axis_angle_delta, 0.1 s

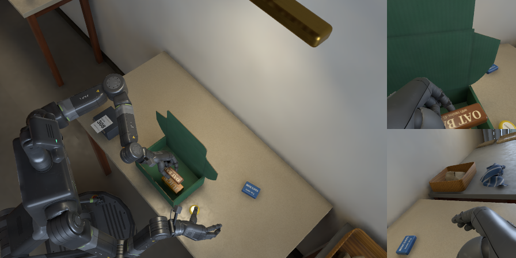R 540 -341 169, 71 42 -57, 50 -86 -1, 96, tips 15 -12 123, 21 106 124, 4 106 125, -13 107 122, -28 104 102. L 478 -101 155, 23 -53 -82, -92 -39 0, 18, tips 16 -22 124, 15 -66 125, 7 -45 63, -10 -44 56, -22 -42 51. Base. Camera 270 -662 1568, 23 45 -86, 93 -37 6

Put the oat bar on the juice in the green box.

right position: 0.0 0.0 0.0; rotation: 1.00 -0.02 0.10 0.1; thumb: 0.0 0.0 0.0
left position: 0.0 0.1 -5.4; rotation: 0.03 0.03 -1.00 2.0; gripper: 0.4; thumb: 0.0 -0.6 -0.1; index: 0.1 0.5 -0.1; middle: 0.0 0.0 0.0; ring: 0.0 0.0 0.0; little: 0.1 0.0 0.1
base: 0.0 0.0 0.0
